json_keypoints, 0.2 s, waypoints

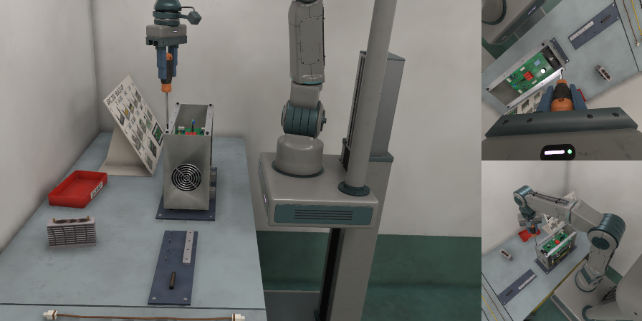R 451 109 412, 0 0 -100, 50 86 0, 31. Base. Camera 320 1250 639, -6 -92 -38, -100 4 6
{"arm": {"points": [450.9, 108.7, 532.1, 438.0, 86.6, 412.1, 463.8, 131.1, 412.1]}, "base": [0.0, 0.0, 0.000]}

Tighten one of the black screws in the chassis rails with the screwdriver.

{"arm": {"points": [450.9, 108.9, 532.2, 440.4, 90.9, 412.1, 461.4, 127.1, 412.2]}, "base": [0.1, 0.0, 0.000]}
